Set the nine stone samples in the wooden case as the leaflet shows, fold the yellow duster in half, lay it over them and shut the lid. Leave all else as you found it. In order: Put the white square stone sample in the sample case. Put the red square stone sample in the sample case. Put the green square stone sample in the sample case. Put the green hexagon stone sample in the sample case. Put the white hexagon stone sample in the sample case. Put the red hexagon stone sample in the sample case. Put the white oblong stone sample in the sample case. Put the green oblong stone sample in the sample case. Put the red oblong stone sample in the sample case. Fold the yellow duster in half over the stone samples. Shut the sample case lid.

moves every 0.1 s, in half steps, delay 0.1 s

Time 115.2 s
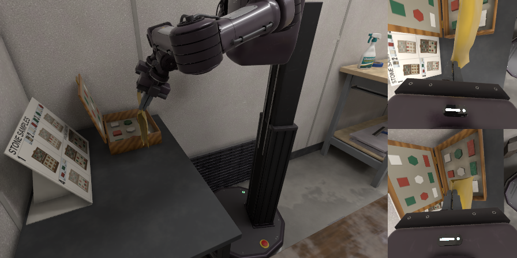C530 R437588485448585504583550524002e514568547 L448588438448586505584549524002e499520362

hold
L509494509499500502500
hold
hold
hold
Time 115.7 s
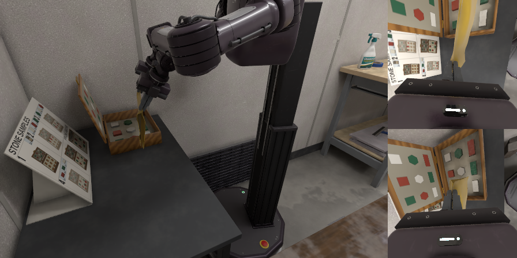C530 R437588485448585504583550524002e514568548 L448588438448585505584550524002e498520362

hold
hold
hold
hold
R504498502
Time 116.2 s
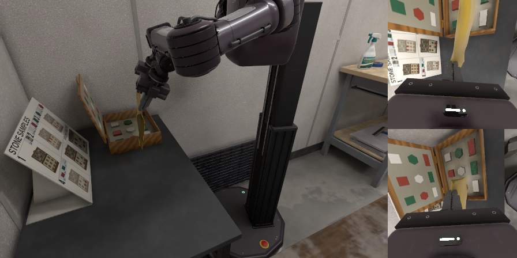C530 R437588485448585505583550524002e514568548 L448588437448585505584549524002e498520362

hold
hold
hold
hold
hold
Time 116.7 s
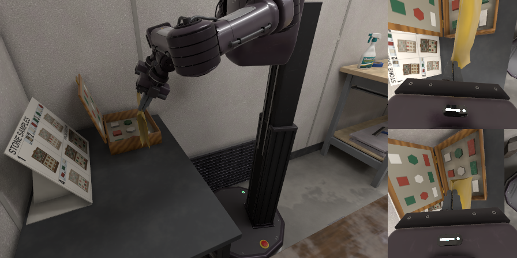C530 R437588485448585505583550524002e514568548 L448588437448585505584549524002e498520362

hold
hold
hold
hold
R493498505 L495498506
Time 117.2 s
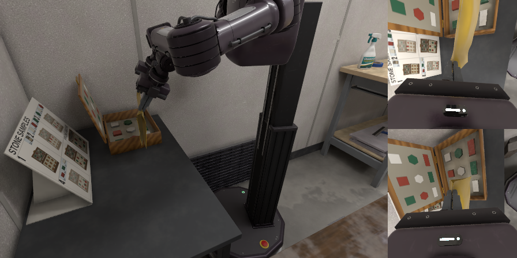C530 R437588485448585505583550524002e514568548 L448588437448585505584549524002e498520362

R483498512500498500500 L486498513500498500500
R469498520500496500500 L476498521500496500500
R457498527500496500500 L468498528499494502500
R445496533499494502500 L458498535499494502500e463480546
R439498536501492503500 L451496538500492500500e461476554
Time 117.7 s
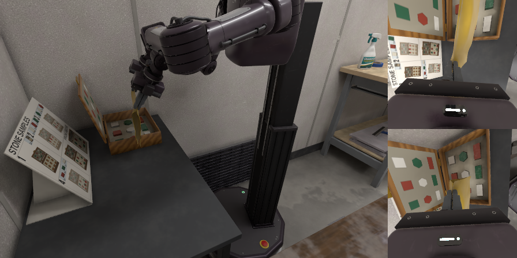C530 R428587490448586503583549527002e517571542 L441588443448585503583550527002e494520367

R438498538502492501500 L450494542500492500500e465486556
R438496538502494501500 L452496541500492500500
R436496537501494503500 L451496540500492500500
R436496537499492502500 L451496540499492502500
R438498538500492500500 L451498540499492502500
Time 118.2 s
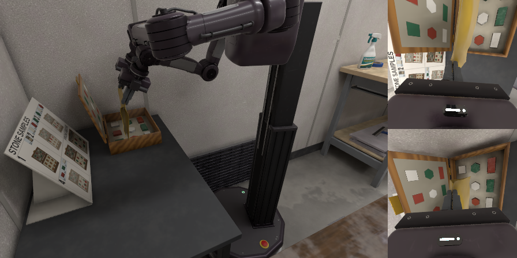C530 R410587500448585499580549533002e518575524 L427587454448586499581549533002e485517383

R437498535502494501500 L449500539502494501500
R437510531502494501500 L449510535503494499500
R441522524503494499500 L452522527501494498500
R453540512503496495500 L460542513503496495500
R468556502504500493500 L470558501504498493500
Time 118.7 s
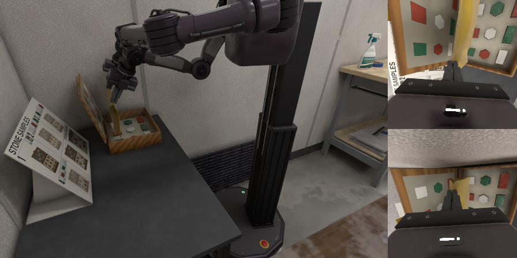C530 R393591508450586496579547539002e508569513 L412591463450586496579548538002e481517399

R489566499505502491500 L490570497505500491500
R508568502505502491500 L511572501505502489500
R529564510505500491500 L529568508505502489500
R543560517505500491500 L546562516505500489500
R552556522505502491500 L553558520505500491500
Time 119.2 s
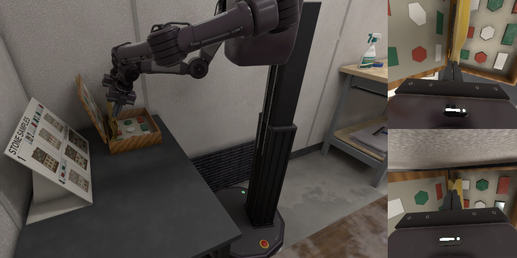C530 R393610509458591500583539540002e505568512 L413610465458591500583538540002e482525404

R554554523505502491500 L555554519505502491500
R554552523505500489500 L555552519505502491500
R556550522505500489500 L555552519503500490500
R556548522505502491500 L556550522504500488500
R555548524505502491500 L558548523505502489500
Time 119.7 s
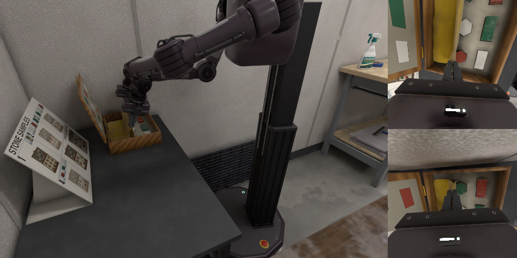C530 R408625516466594504587529541002e515573515 L427625471466594504586530541002e485534405

R555546524505500491500 L556546522505502491500
R552544522505500491500 L553542520504500493500
R545536518504502493500 L546536516504500493500
R536528514503502495500 L538530513504500493500
R527520509503500495500 L525520508
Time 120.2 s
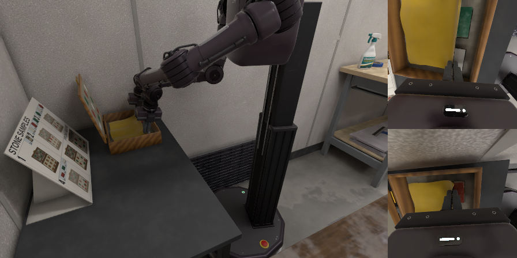C530 R421637521474596507589521540002e524577517 L440637477474596507589521541002e489542408

R517512506502500496520 L518512505502502496520
hold
R503500499 L504500497
hold
L503498499
